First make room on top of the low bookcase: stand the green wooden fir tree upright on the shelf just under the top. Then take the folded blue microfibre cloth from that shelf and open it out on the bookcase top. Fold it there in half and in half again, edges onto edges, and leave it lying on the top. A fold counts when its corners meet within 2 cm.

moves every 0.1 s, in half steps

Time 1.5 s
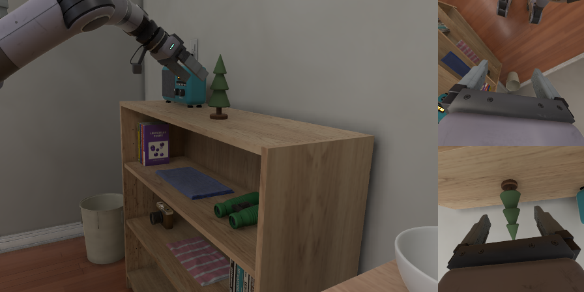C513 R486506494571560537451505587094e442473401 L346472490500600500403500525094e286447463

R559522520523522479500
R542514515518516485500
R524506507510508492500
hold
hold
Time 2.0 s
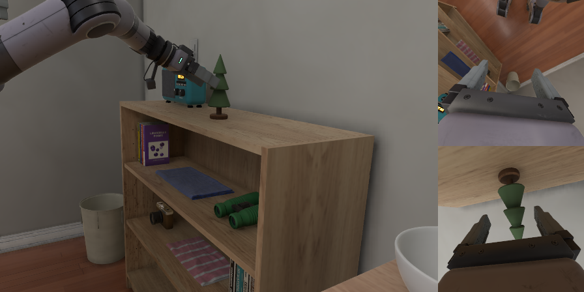C513 R494508497580549535460500591094e444476406 L346472490500600500403500525094e286447463

hold
R508508506500502500500
R520516511
R533526519
R539530523500500500497
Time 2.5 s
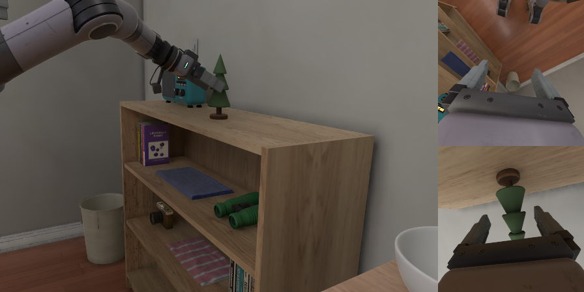C513 R499512500580549534460500592094e444476409 L346472490500600500403500525094e286447463

R543532525
R541530521
R530522515500500500497
R522514509
R512506506500500500497
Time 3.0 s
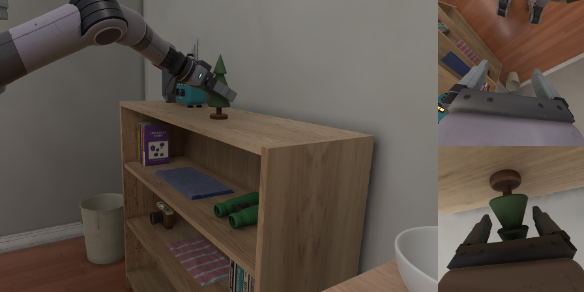C513 R507518505580550534461500592085e444478417 L346472490500600500403500525094e286447463

hold
R500500500500500500497
hold
R500500500500500500497
hold
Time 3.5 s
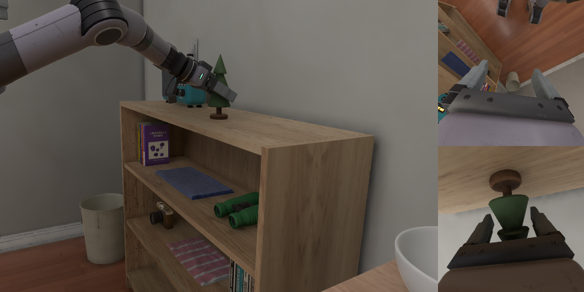C513 R507518505580550534461500592079e444478418 L346472490500600500403500525094e286447463

R498500500500500500497
hold
R500500500500500498497
hold
R500500500500500500497
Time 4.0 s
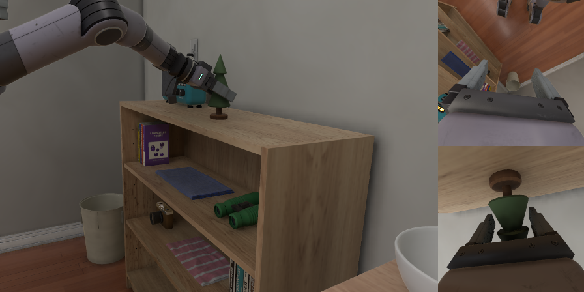C513 R507518505580549534461500592070e444478418 L346472490500600500403500525094e286447463

hold
R500500500500500500497
hold
R500500500500500500497
hold
